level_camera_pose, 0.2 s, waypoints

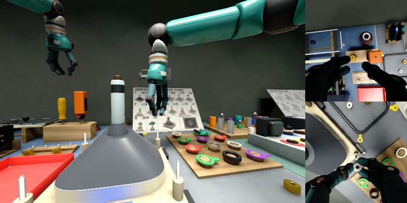R 14 43 336, -3 100 3, 51 -1 86, 6, tips 0 -12 145, 12 11 146, -12 11 146. L -402 -119 473, -9 94 33, 100 9 2, 22, tips 0 20 145, 12 -19 147, -12 -19 147. Base. Head -7 2. Camera 196, 0 4 100, 100 0 0
R503511334497600503551499586006t500500500i500500500m500500500 L400470368491594533600509502022t500500500i500500500m500500500 B500500500 E500500

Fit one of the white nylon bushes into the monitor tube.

R504512334497600502540499592000t500511495i500489495m500492497 L400470369491594533600509502021 B500501500 E503504
